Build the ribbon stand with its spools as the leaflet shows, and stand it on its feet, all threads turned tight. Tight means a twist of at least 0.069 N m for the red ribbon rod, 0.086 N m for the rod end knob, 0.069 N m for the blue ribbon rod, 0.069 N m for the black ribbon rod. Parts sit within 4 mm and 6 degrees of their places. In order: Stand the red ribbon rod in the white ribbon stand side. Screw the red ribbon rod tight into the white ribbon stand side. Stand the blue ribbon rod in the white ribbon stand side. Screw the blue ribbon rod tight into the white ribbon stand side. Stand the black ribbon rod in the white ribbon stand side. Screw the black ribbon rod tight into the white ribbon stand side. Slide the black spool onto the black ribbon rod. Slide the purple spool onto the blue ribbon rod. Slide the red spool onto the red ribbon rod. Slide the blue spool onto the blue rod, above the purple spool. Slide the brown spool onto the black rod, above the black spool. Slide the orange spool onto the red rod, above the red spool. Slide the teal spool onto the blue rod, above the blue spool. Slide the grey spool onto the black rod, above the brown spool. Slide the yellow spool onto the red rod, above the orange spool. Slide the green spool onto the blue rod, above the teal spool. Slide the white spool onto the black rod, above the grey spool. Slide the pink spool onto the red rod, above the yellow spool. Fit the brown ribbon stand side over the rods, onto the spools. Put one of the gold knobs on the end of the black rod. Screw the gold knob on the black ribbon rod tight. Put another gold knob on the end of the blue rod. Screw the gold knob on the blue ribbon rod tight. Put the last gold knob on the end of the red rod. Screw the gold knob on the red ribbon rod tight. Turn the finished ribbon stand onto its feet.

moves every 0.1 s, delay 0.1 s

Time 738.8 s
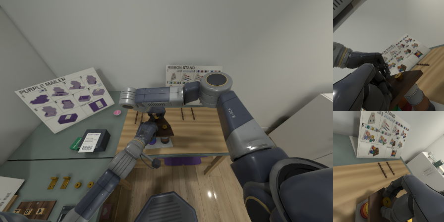C547 R489619346501600501581499558020t514528624i525563626m505563625r490542556l478542551e542556321 L489622326522581555471559425000t521456580i517449625m506456575r490460566l477462559e419630229

R501501500499458500500t500495500i500508500m500508500r500499504l500500503
R502500499500448500500t500497500i499506499m501507500l500499503
R502500499500445500500m501504500l501498506
R501500500499444500500t501500500m501500500r500500505l500499503e555493493
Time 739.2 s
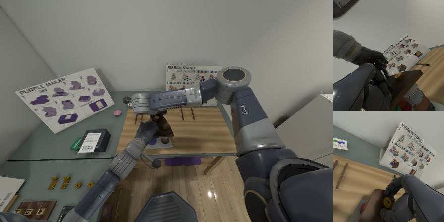C547 R489620346501600501531499595032t514524624i524570626m506571625r490541560l478541553e554552321 L489623326522581555471559425000t521456580i517449625m506456575r490460566l477462559e419630229

R501500500499445500500l500500503
R501500500500450500500i500499500r500500504l500500502e547499488 Li501505498
R500499500500454501500
R500500500499458501500r500500502e529501489
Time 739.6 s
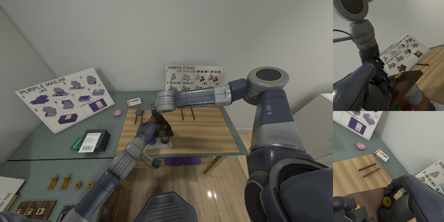C547 R489620346502600501454500589032t515524624i524570625m507570625r490541565l478540557e575550317 L489623326522581555471559425000t521456580i517449625m506456575r490460566l477462559e418630229

R500500501499463501500l500500501
R500499502500467501500
R500499501500468501500
R500500501500467501500l501499501
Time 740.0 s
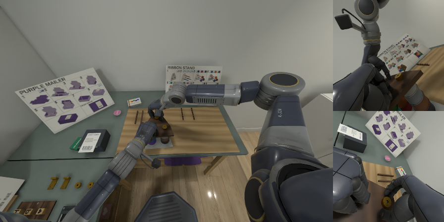C547 R489620346501600501414500551031t515524624i524570625m507570625r490541566l478540559e585552314 L489622326522581555471559425000t521456580i517449625m506456575r490460566l477462559e419630229

R500500501500465500500e499543501
R500500501500464500500e490551502
R500500500500459499500e476550504
R501501500500452499500
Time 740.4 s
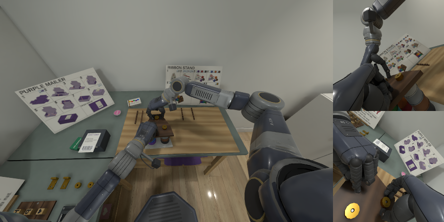C547 R489620347500600501400500507031t515524624i524570625m507570625r490541566l479539559e584569314 L489622326522581555471559425000t521456580i517449625m506456575r490460566l477462559e418630229

R501502499500447499500
R499500499500445499500e446489516
R499499500500459499500e457482512
R500499500500482500500
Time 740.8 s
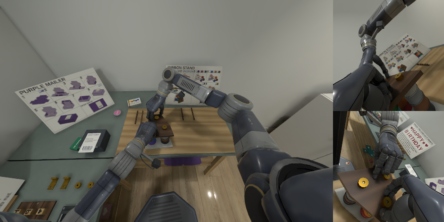C547 R489620346500600500429500430031t515524624i524570625m507570625r490541566l479539559e566575319 L489623326522581555471559425000t521456580i517449625m506456575r490460566l477462559e419630228

R501499501
hold
R501500500500500499500t500501500
R500500500t500505500i500496500m500495500
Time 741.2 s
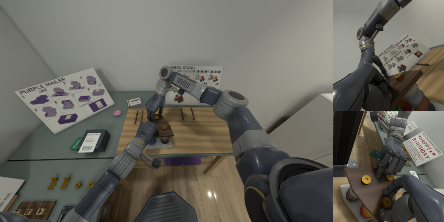C547 R489620346500600500435500424031t515524624i524570625m507570625r490541566l479539559e561573320 L489623326522581555471559425000t521456580i517449625m506456575r490460566l477462559e418630228

hold
R500500500501501500500t500505500i500496500m500495500
Rt500504500i500496500m500495500
R501500500500501500500t500504500i500496500m500495500
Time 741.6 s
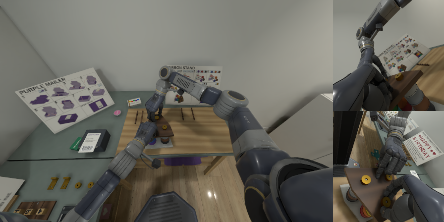C547 R489620346500600501434501425022t515528624i524566625m506565625r490541566l479539559e561572320 L489623326522581555471559425000t521456580i517449625m506456575r490460566l477462559e419630228

Rt500499500i500496500m500498500
R500501500500501500500i500495500m500501500
R500501500500502500500t500505499i500499500m500497499
R501501500500515500500t501511497i499498499m500495498r500500498l500500498
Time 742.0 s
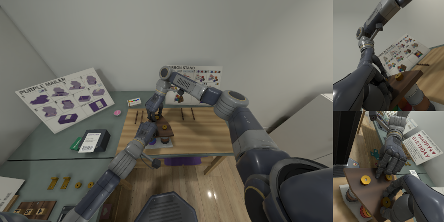C547 R489620346500600501433501425020t515528625i524562626m507563626r490541566l479539559e562573320 L489623326522581555471559425000t521456580i517449625m506456575r490460566l477462559e419630228

R501501501500536500500t501512497r500500497e537506492
R501500500500548500500t501509498l501500497
R501500500501551501500t501509498i499496499m499495498r500500497
R500500500501549501500t501511498i499495499m499494498r500500497l501501497e537493487
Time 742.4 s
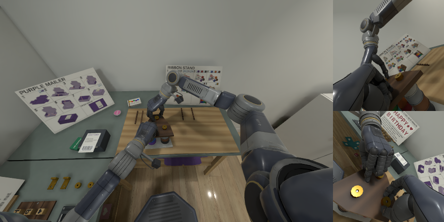C547 R489620346501600501404502472018t515530624i524563625m507563625r490540564l479539557e574575317 L489623326522581555471559425000t521456580i517449625m506456575r490460566l477462559e418630228

R500500500500543501500t501512497i499494498m499493498
R500500500500539501500t501513496r499500497l500500498
R500500500500538500500r499500497l500500498
R500500500500538500500l500500498e501489501
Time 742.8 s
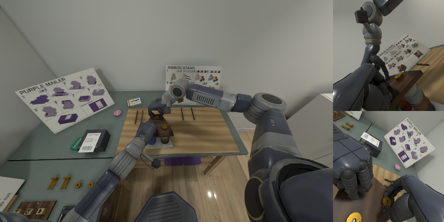C547 R489620347501600501404501529017t515531624i524562625m506562625r490540561l479540554e586570313 L489623326522581555471559425000t521456580i517449625m506456575r490460566l477462559e418630229

R500500500500538501500i499494498r500501497l500501498
R500500500500540501500
R500500500500544500500
R499500500500546500500t501512497r500501499l500501499e465496514
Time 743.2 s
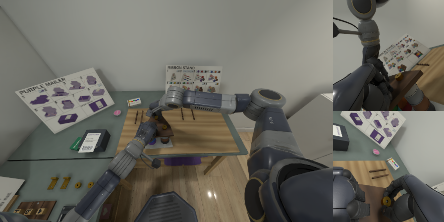C547 R489620346500600500436500577016t515531624i524563625m506562626r490541557l479540552e584567314 L489623326522581555471559425000t521456580i517449625m506456575r490460566l477462559e418630229

R499500501501544500500
R500499501501541500500
R501499501500540500500t503512496m500494497r500501499e460503508
R501500501500539499500
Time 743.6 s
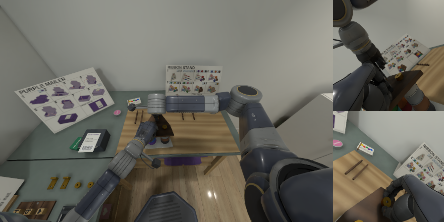C547 R489620346500600501503499600016t512531624i524562625m506562626r490542557l478541551e569567320 L489622326522581555471559425000t521456580i517449625m506456575r490460566l477462559e419630229

R501500500500539499500t506513496e460502504 Li500504498
R500500500500539500500e462493502
R499500500500539500500e462478501 Le499499499
R499500500500537500500t509513497r499501500e466473500
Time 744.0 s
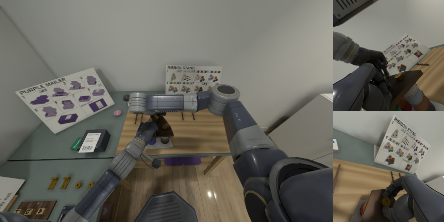C547 R489621346500600501558499581015t511531624i524562625m506561625r490542556l478541551e553568322 L489623326522581555470559425000t521456580i517449625m506456575r490460566l477462559e418630228

R499499501500524500500
Re492493499
Rt512512497i498494498 Le500503501
hold
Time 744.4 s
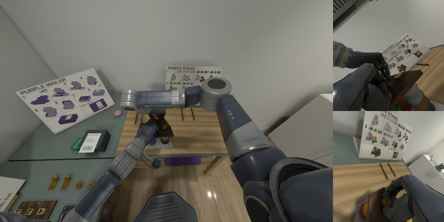C547 R489621346501600501578498562015t509532624i524562625m506561625r489543556l478541551e543561322 L489623326522581555471559425000t521456580i517449625m506456575r490460566l477462559e418630228

hold
R500501501500500500500 Li501505498
hold
hold
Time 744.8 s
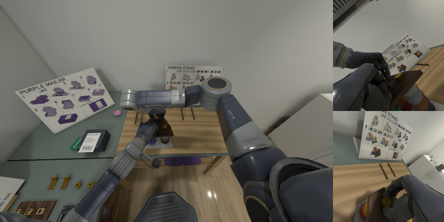C547 R489620346502600502578498562015t510532624i524562625m506560624r489543556l478541551e543560322 L489623326522581555471559425000t521456580i517449625m506456575r490460566l477462559e419630229

R500500501
Rt510511498m500496499
Rt504504499i499498499m500499499
R500500501499500501500t500499500i500501500m500501500e501495500 Li501506498
Rt500498500i500502500m500502500e501492500
R500500501499498501500t501497500i500503500m500503500e501489500 Le499500500
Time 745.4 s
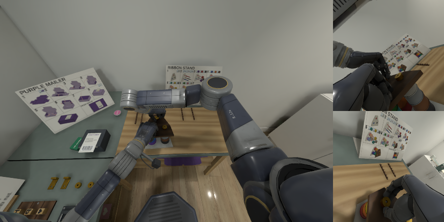C547 R489621346501600502578498562017t509530624i524563625m506561625r489543556l478541551e543559321 L489623326522581555471559425000t521456580i517449625m506456575r490460566l477462559e419630229

R500500500499483500500t501496500i500504500m500504500e509477499
R501500500499464500500t504494500i500505500m500507500r500498503l500500502e526476500
R502500499499453500500t504495500m500507500r500499503l500499503
R502500499499450500500t504497501i500503501m501504501r500498506l501498506
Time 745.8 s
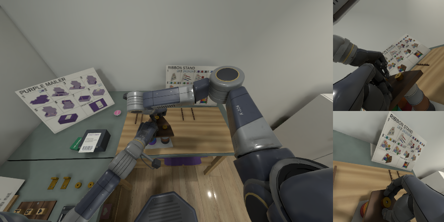C547 R489620346501600501551499586028t511525624i524568625m506567625r490542558l478541552e549551321 L489623326522581555471559425000t521456580i517449625m506456575r490460566l477462559e419630229

R501500500499450500500r500500504
R500500500499451500500t502500500l500500503e548496491
R500500500500467500500r500500502l500500502
R500499500501487501500t501500500r500500502l500500502
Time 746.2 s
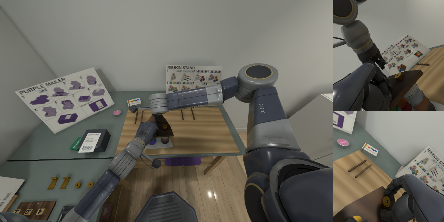C547 R489620346501600500487500599032t514523624i524570626m507570626r490541562l479539557e568548319 L489622326522581555471559425000t521456580i517449625m506456575r490460566l477462559e418630229

L500512502
Rr500500502
Rl501500501
Rr500499501 Li501506498
R501500499
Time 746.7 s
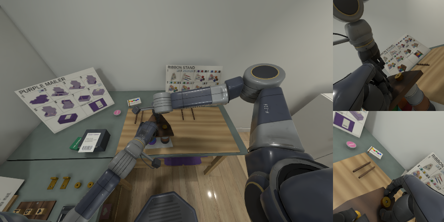C547 R489620346500600501476499597032t515523624i524570626m507570626r490541565l479539559e572548318 L489622326522581555470559425000t521456580i517449625m506456575r490460566l477462559e419630229

R501500498499500500500r500499501
hold
hold
Rt500503500i500496500m500497500
R500500501500501500500t500505500i500494500m500494500
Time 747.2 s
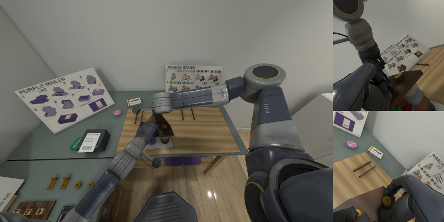C547 R489620346500600500476500597032t515523624i524570626m507570626r490540566l479539560e572548318 L489622326522581555470559425000t521456580i517449625m506456575r490460566l477462559e419630229

Rt500505500i500493500
R500500500500501500500t500505500i500493500m500494500
Rt500505500i500496500m500494500
R500500499500501500500t500504500i500499499m500494500
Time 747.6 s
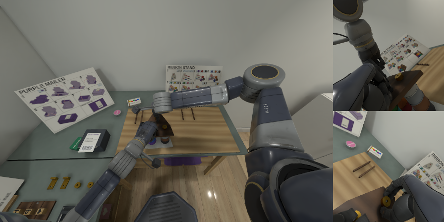C547 R489619346500600500477500597021t515528624i524564626m507564626r490540566l479539560e572548318 L489622326522581555470559425000t521456580i517449625m506456575r490460566l477462559e419630229

Rt500503499i499495499m500498499
R501501499500501500500t501509497i499492498m499495497r500500498l500500498
Rt502515495i498488497m499492496r500500497
R500500499500502500500t502516495i498488496m499491496l501500497
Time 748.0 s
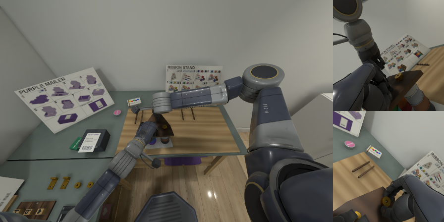C547 R489619346500600500478500598018t515530625i524563626m507563626r490540566l479539560e571548318 L489622326522581555470559425000t521456580i517450625m506456575r490460566l477462559e419630229

R500500499500509500500t502516495i498488496m500491496r500500497
R500500500500517500500r500500497l501501498 Li501505498
R501500500500522500500l500500498e479501505
R501500499500525500500t505516495r500500497l500500498
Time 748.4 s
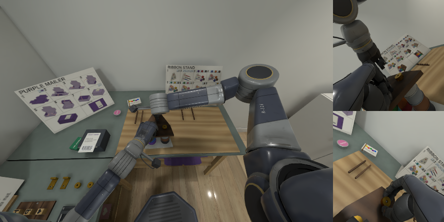C547 R489620346500600501491499600016t513531624i524562626m507562625r490540562l479540556e568549319 L489622326522581555470559425000t521456580i517450625m506456575r490460566l477462559e419630229

R501500499500526500500e475503504
R501500500500526500500t508516495m499489495r500501497l500501498
R502500500500526499500
R502500499500525499500t509516495i498492497m499488495r500501498l500501498e476504501
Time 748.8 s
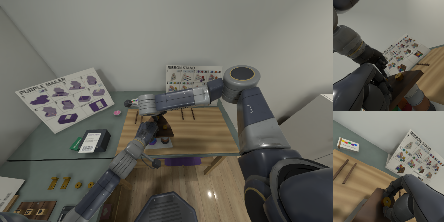C548 R489620346500600501529499596016t511531624i524560625m507564626r490540559l479540554e558551321 L489623326522581555471559425000t521456580i517450625m506456575r490460566l477462559e419630228

R502500499500525500500
R503500499500526500500 Li500504498
R503500499499526500500t510516495r500501499l500501499e479505499
R503500499499524500500e480499498
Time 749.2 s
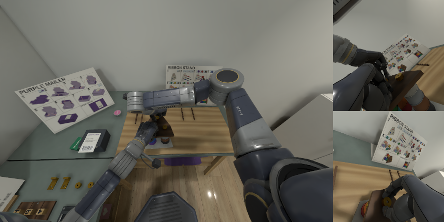C548 R489620346500600501558499581015t511532623i525559625m507563626r490541557l478541552e548554321 L489622326522581555471559425000t521456580i517450625m506456575r490460566l477462559e419630229

R503500499500516499500
Rt511516495i497492497r500501499
hold
hold
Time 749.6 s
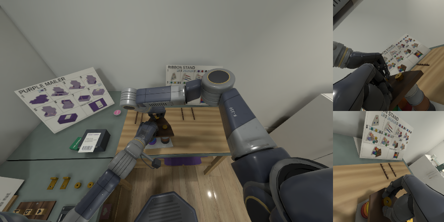C548 R489620346501600501578499562015t511532623i525559625m507563625r490542557l478542551e543553321 L490622325522581555471559425000t521456580i517450625m506456575r490460566l477462559e419630229

R501500500500500500500t512516495m499488495r499501499
Li500503499
hold
hold
R501500500500500500500
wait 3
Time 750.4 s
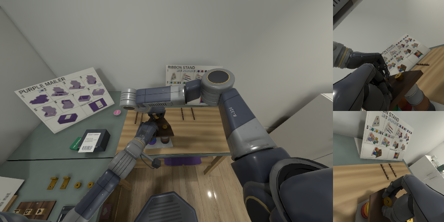C547 R489620346501600501578499563015t513531624i525559625m507563626r489543556l478542551e542553321 L489622326522581555471559425000t521456580i517449625m506456575r490460566l477462559e419630229

R502500499499502500500t508512497i498494498m499491497 Li501504498
R503500498t502503499i499498499m500497499e499493499
Rt500499500i500501500m500501500e499492499
R503500499t500498500i500502500m500502500e500493499
Rt501497500i500503500m500503500
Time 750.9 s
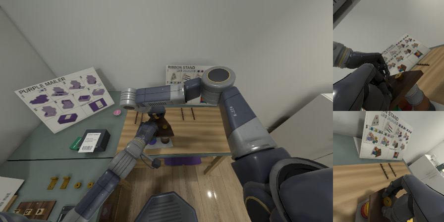C548 R489620346501600501578499562016t512531624i525560625m506564626r489543556l478542551e542551320 L489622325522581555471559425000t521456580i517450625m506456575r490460566l477462559e419630229

R502498499t501496500i499504500m500504500r500500501 Li500504498
R500490500500499500500t501492500i500510499m500507499r500499502l500500503
R499481501500495500500t501494501i499510500r500498506l501498505
R499477501500486500500i499506500m500504500r500499504l501497504
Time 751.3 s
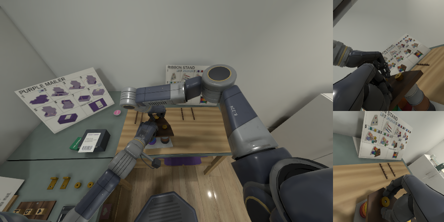C547 R489618346501600501578499562027t513525624i525566625m507569626r490543557l478542552e542549320 L489622326522581555471559425000t521456580i517449625m506456575r490460566l477462559e419630229

R500478501500478500500t501499500r501497504l501498504e518481498
R501483501500475500500r501498504l500500503e520481497
R501490500500477500500
R501495500499483500500r500500502l500500502
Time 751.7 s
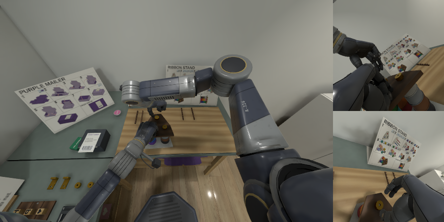C547 R489610346501600501561499579036t514522624i524573625m507573625r490540562l479539557e549542319 L489622326522581555471559425000t521456580i517449625m506456575r490460566l477462559e419630229

R501497501499489500500r499501502
R500498500500494500500
Rr500501501
R500500500
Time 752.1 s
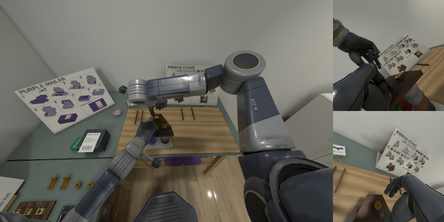C547 R489607346501600500541499591036t514522624i524573625m507573626r490540565l478539559e554540319 L489622326522581555470559425000t521456580i517449625m506456575r490460566l477462559e419630229

Li500503499
hold
hold
Re502508502 Li500504498
Re504524506
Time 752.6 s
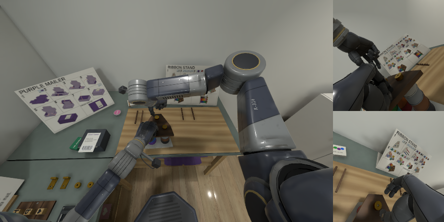C547 R489607346501600501541499591036t514522624i524573625m507573626r490540566l478539559e554540319 L489622326522581555470559425000t521456580i517449625m506456575r490460566l477462559e419630229

Re504534507
Re503540506
Re502542504
Re498540501
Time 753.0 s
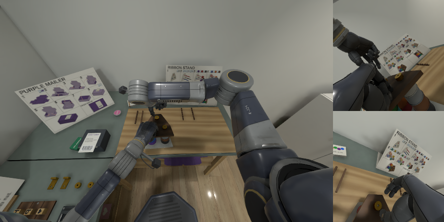C547 R489608346501600500541499591036t514522624i524573625m507573626r490540566l478539559e555554321 L489623326522581555471559425000t521456580i517449625m506456575r490460566l477462559e419630229

Re496538499
R500500500e494537497 L500513501
Re494533496
Re496520497
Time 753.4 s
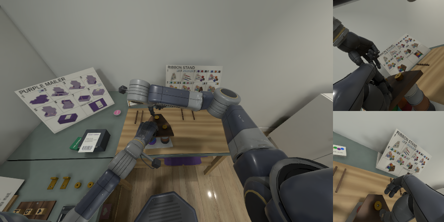C547 R489607346501600500541499591036t514522624i524573625m507573626r490540566l478539559e554571321 L489622326522581555471559425000t521456580i517449625m506456575r490460566l477462559e419630229

hold
hold
hold
R502502503498494505500t501493500i500506500m500506500e515498500
R504504505496486509500t501485500i500514500m500514500e532500498 L500513502498501502500
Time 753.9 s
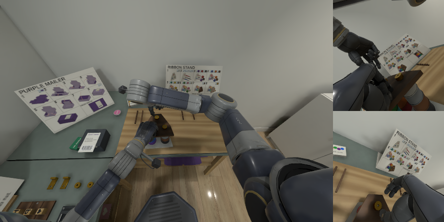C547 R489607346501600501541499591036t514522624i524573625m507573626r490540566l478539559e553575320 L489622326522581555471559425000t521456580i517449625m506456575r490460566l477462559e419630229

R508506508495479513500i500514500m500514500e546507493 L500512502497500502500
R508507510494473517500 L500510502
R508508510492470520500e548533478 L500499501498499501500i501505498
R508508511492470520500e538538474 L497486501
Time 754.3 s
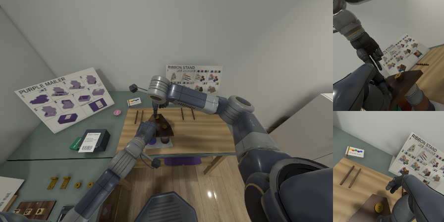C547 R490610349484598491511511599064t515508624i524587625m507587626r490540566l478539559e571579317 L489622326522581554470559425000t521456580i517449625m506456575r490460566l477462559e419630229

R507507512493470520500e527533475 L482474498497500502500
R506506511494470521500 L465469493494501503500
R506507511494470521500 L451477491491502504500
R505510512493470520500 L444487492490502504500
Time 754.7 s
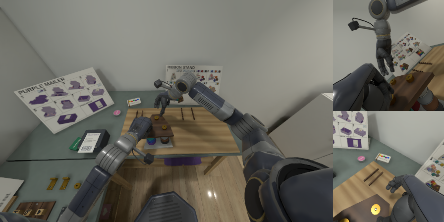C548 R492613353465588468461518590066t515507624i524587625m507588626r490540566l478539559e582593306 L481613324519585550468553421000t521456580i518455623m506456575r490460566l477462559e419630232

R504514512493471518500 L442491493490501504500i500498501
R504516510494473517500 L445492493489501505500
R503521507495477515500 L448493492489502505500
R503528506496481512500 L448493492489502504500i499498501
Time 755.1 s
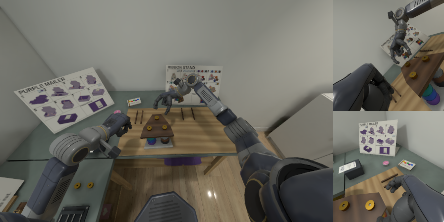C548 R495618357462572442423510563066t515507624i524587625m507588626r490540566l478539559e575597307 L456608321514592536463538415000t521456580i518454624m506456575r490460566l477462559e401619233

R502533504498487509500 L445492492489502504500
R501535501499493505500 L443492492489502505500
R502534499500497502500 L442492492489502505500i500499500
R502528499 L441492492488501505500e479470497
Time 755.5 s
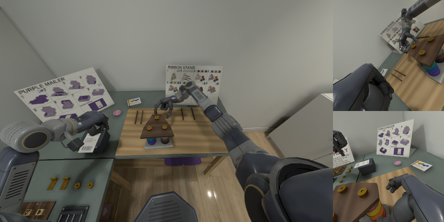C548 R495631359465564432411500545066t515507624i524587625m507588626r490540566l478539559e563596311 L432605317508598520458521412000t521456580i517453624m506456575r490460566l477462559e389607228

R501519499 L444493492489501505500e481470498
R501508499 L448496493490502505500e485474499
L461504494492501504500i500498501
L481514497496500502500
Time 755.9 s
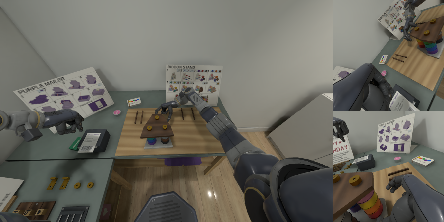C548 R496639359465564431411499545066t515507624i524587625m507588626r490540566l478539559e559596312 L406602314501600503455503411000t521456580i518454624m506456575r490460566l477462559e381594227

L495515498498500501500
L500507499
hold
hold
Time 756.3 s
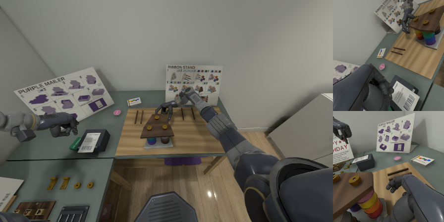C548 R496640359466564432411500545066t515507624i524587625m507588626r490540566l478539559e559596312 L401607313499600499455499411000t521456580i518452625m506456575r490460566l477462559e382595226

hold
hold
L502500499
R501498498 L503500500
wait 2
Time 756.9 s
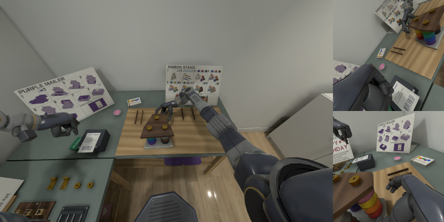C548 R496639359466564432411500545066t515507624i524587625m507588626r490540566l478539559e559596312 L401608313499600499455499411000t521456580i518452625m506456575r490460566l477462559e382595226

hold
R497500491
R493500483
R491500479e514514489
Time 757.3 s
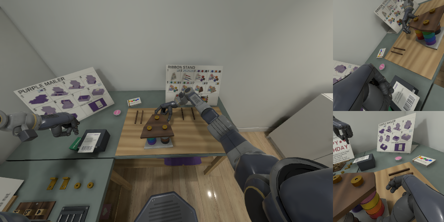C548 R495639358466564432410500545066t515507624i524587625m507588626r490540566l478539559e561598311 L401608313499600499455499411000t521456580i518452625m506456575r490460566l477462559e382595226

R491499478
R491499479 L501499499
R493499483
R497499490
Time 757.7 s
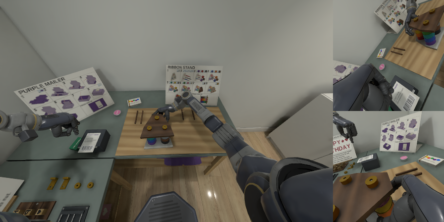C548 R490640348466564432411500545066t515507624i524587625m507588626r490540566l478539559e566605305 L401608313499600499455499411000t521456580i518452625m506456575r490460566l477462559e382595226

hold
hold
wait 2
Rt500507500i500494500m500495500
hold
